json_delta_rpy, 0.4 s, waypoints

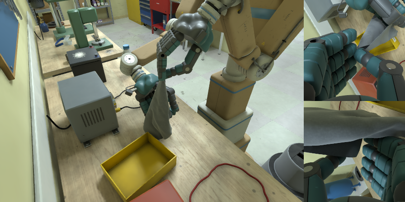R 520 107 1029, -23 84 -50, 33 -41 -85, 32, tips 0 -31 181, 43 27 184, 14 27 184, -14 27 184, -43 27 184. L 550 129 1236, 59 -21 -78, -66 44 -62, 0, tips 0 13 181, 43 -6 184, 14 -6 184, -14 -6 184, -43 -6 184. Camera 823 552 1514, -36 -69 -63, -87 50 -6

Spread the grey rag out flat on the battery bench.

{"right": {"position": {"x": 3.1, "y": 0.0, "z": -0.1}, "rotation": {"roll": -0.2, "pitch": 0.0, "yaw": -0.2}, "thumb": {"thumb_x": 0.0, "thumb_y": -0.2, "thumb_z": -0.1}, "index": {"index_x": 0.0, "index_y": -0.1, "index_z": 0.1}, "middle": {"middle_x": 0.0, "middle_y": -0.1, "middle_z": 0.1}, "ring": {"ring_x": 0.0, "ring_y": -0.1, "ring_z": 0.1}, "little": {"little_x": 0.0, "little_y": -0.1, "little_z": 0.1}}, "left": {"position": {"x": -0.2, "y": 0.0, "z": 0.1}, "thumb": {"thumb_x": 0.0, "thumb_y": -10.1, "thumb_z": -4.1}, "index": {"index_x": 0.0, "index_y": 4.9, "index_z": -2.0}, "middle": {"middle_x": 0.0, "middle_y": 4.9, "middle_z": -2.0}, "ring": {"ring_x": 0.0, "ring_y": 4.9, "ring_z": -2.0}, "little": {"little_x": 0.0, "little_y": 4.9, "little_z": -2.0}}}
